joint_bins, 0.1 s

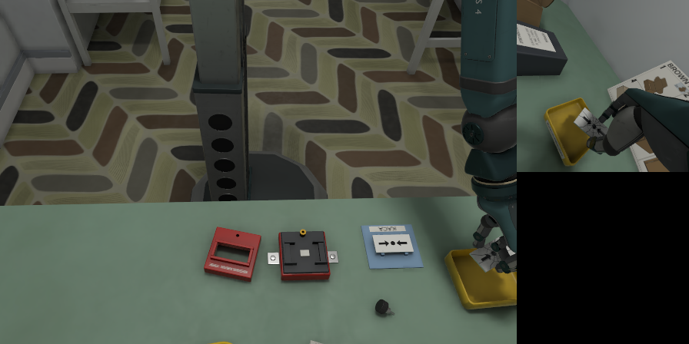R joints 61 77 75 -8 0, 387 -564 97, 0 0 -100, 48 -87 -1, 20, tips 16 21 125, 16 67 126, 7 45 63. Torso joints 936. Base. Camera 15 -859 701, -1 60 -80, 100 3 1

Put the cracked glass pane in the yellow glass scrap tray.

127 134 120 130 128 13 128 128 128 128 128 128 128 128 128 128 128 128 128
